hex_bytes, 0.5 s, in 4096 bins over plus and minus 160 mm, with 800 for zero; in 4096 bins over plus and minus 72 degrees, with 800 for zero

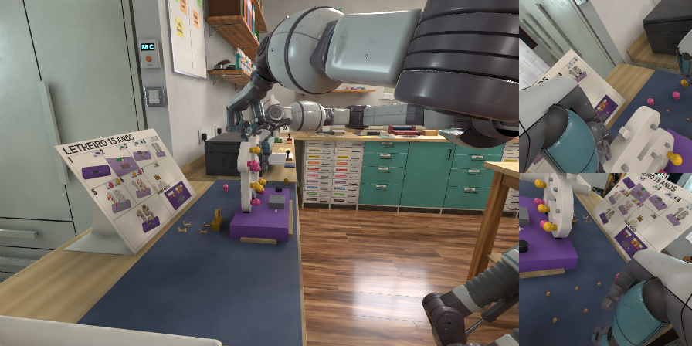R -2 266 1032, 7 99 -15, -78 -4 -63, 15, tips 22 33 153, 23 83 155, 9 54 93. L -46 106 751, -1 100 0, 85 1 -53, 0, tips 30 -55 100, 27 -53 151, 8 -55 93. Base. Camera 354, 0 27 96, 100 0 0

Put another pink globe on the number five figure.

7197D59F0814832816DE6800800800800800800800800800800800800800800800FFF800800800800800800800800800800800800
